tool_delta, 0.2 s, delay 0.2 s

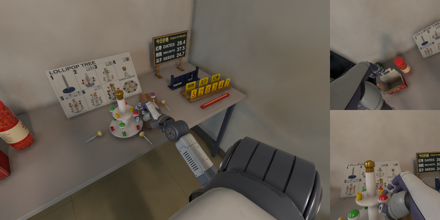R -129 491 526, -81 52 27, -7 -54 84, 11, tips 14 29 125, 15 66 126, 7 45 62, -10 43 56, -22 42 51. L -481 85 237, 0 100 0, 75 0 -66, 96, tips 15 12 123, 21 -106 124, 4 -106 125, -13 -107 122, -28 -104 102. Base. Head -48 42. Camera 631, 0 66 75, 100 0 0

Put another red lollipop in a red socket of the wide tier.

R497500501500501502489t501509498i501492497m500500500r500500500l500500500 L501500500 B500500500 E501500
